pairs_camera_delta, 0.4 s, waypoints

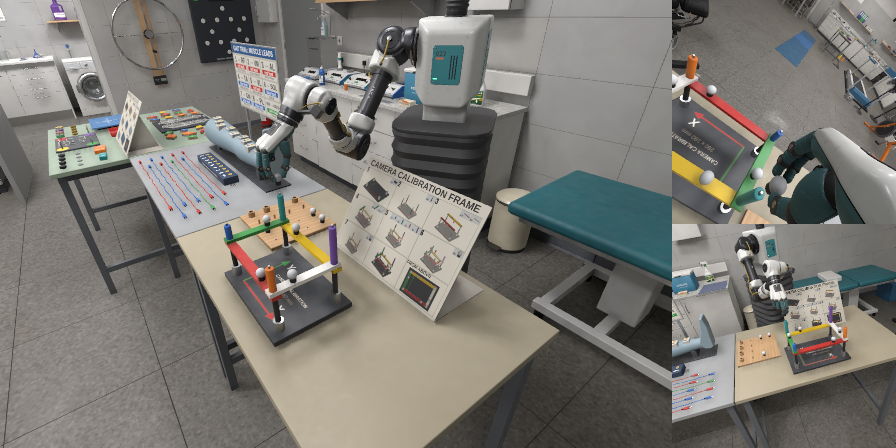R -159 -132 984, 4 85 52, -81 33 -48, 18, tips 15 29 124, 24 62 125, 6 62 125, -10 41 62, -21 40 56. Base. Camera 1466, -4 -86 -52

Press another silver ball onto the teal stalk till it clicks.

position x=+0 y=+8 z=+5 rotation rx=-0.2 ry=+0.0 rz=+0.1 grip=-15 thumb thumb_x=+1 thumb_y=+3 thumb_z=-1 index index_x=-1 index_y=-3 index_z=-1 middle middle_x=+0 middle_y=-2 middle_z=-1 ring ring_x=+0 ring_y=+0 ring_z=+0 little little_x=+0 little_y=+0 little_z=-1 | base forward=+0 left=+0 turn_left=+0.0
